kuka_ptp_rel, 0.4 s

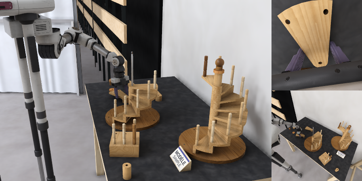R joints -53 94 113 117 93 59 -157, 660 -48 34, 1 -16 -99, 100 8 0, 65. Torso joints 682. Base. Camera -178 -1591 746, 49 80 -36, 85 -52 0

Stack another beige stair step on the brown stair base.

PTP_REL {A1 -0.58, A2 1.75, A3 -2.19, A4 1.19, A5 -2.24, A6 1.24, A7 0.30}
GRIP(50.8)
